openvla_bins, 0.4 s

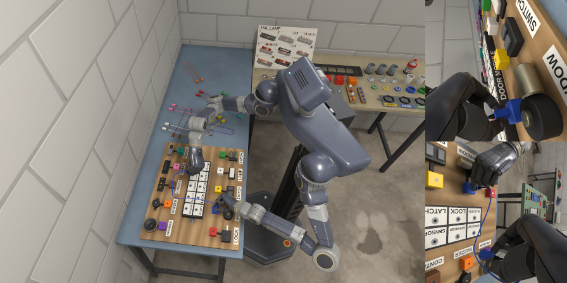R -109 142 1267, -55 65 53, 54 76 -36, 1, tips 15 36 125, 16 60 125, 7 45 62, -10 43 56, -22 42 51. L 20 321 1309, -75 48 46, 19 81 -55, 1, tips 14 -36 123, 16 -58 126, 7 -45 63, -10 -43 56, -22 -42 51. Base. Camera 1289, 0 -61 -79

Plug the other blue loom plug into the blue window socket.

128 128 128 128 128 128 0 128 128 128 128 128 128 128 128 128 128 128 128 128 128 128 128 121 125 128 128 128 0 128 128 128 128 128 128 128 128 128 128 128 128 128 128 128 128 128 128
